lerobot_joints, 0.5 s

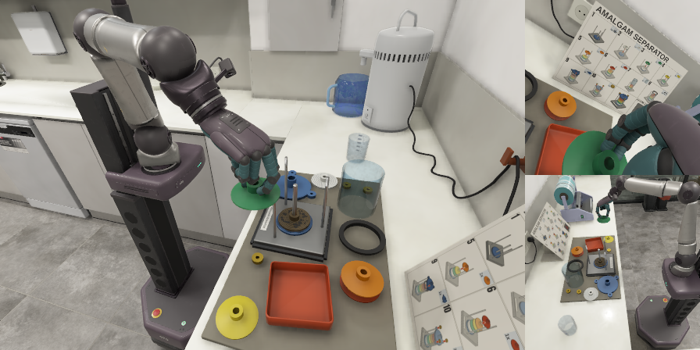R joints 64 21 36 74 3 53 -26, 543 -286 292, 3 0 -100, 99 -15 3, 20, tips 15 28 125, 24 65 125, 6 63 125, -10 42 56, -22 42 51. Torso joints 725. Base. Camera 689 -626 567, -29 76 -57, 94 33 -5
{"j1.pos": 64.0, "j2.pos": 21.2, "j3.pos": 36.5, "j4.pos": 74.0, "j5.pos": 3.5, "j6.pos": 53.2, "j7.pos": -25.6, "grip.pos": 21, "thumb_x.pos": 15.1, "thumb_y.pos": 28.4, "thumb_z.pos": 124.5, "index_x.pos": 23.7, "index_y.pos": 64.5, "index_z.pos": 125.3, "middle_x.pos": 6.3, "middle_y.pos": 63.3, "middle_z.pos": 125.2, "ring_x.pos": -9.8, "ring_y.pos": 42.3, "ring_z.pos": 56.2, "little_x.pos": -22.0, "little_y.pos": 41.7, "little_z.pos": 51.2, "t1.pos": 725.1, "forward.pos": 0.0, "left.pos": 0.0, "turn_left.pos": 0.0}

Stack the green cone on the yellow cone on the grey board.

{"j1.pos": 72.3, "j2.pos": 34.9, "j3.pos": 39.1, "j4.pos": 73.3, "j5.pos": 4.5, "j6.pos": 47.9, "j7.pos": -44.0, "grip.pos": 6, "thumb_x.pos": 16.0, "thumb_y.pos": 40.7, "thumb_z.pos": 121.4, "index_x.pos": 22.7, "index_y.pos": 58.1, "index_z.pos": 123.5, "middle_x.pos": 6.3, "middle_y.pos": 58.5, "middle_z.pos": 123.3, "ring_x.pos": -9.9, "ring_y.pos": 42.4, "ring_z.pos": 56.0, "little_x.pos": -21.3, "little_y.pos": 40.9, "little_z.pos": 52.1, "t1.pos": 725.4, "forward.pos": 0.1, "left.pos": -0.1, "turn_left.pos": 0.0}
